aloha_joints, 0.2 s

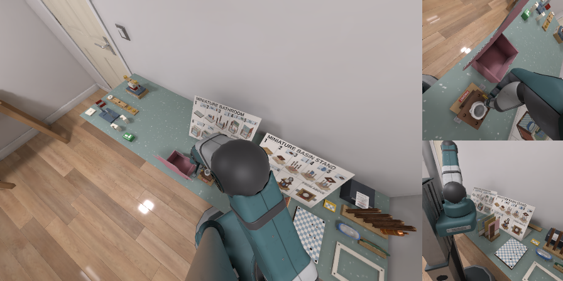R joints -93 45 110 15 -25, 41 454 119, 27 -39 -88, -37 80 -47, 0, tips 16 40 125, 16 53 126, 7 45 66. Torso joints 788. Base. Head 61 62. Camera -29 229 900, 22 40 -89, 87 -49 0
[-1.615, 0.794, 1.914, 0.267, -0.435, 0.00, 0.016, 0.040, 0.125, 0.016, 0.053, 0.126, 0.007, 0.045, 0.066, 0.788, 0.000, 0.000, 0.000, 1.064, 1.090]

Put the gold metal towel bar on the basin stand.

[-1.615, 0.805, 1.909, 0.259, -0.434, 0.00, 0.017, 0.046, 0.123, 0.017, 0.047, 0.124, 0.007, 0.045, 0.066, 0.788, 0.000, 0.000, 0.000, 1.063, 1.090]
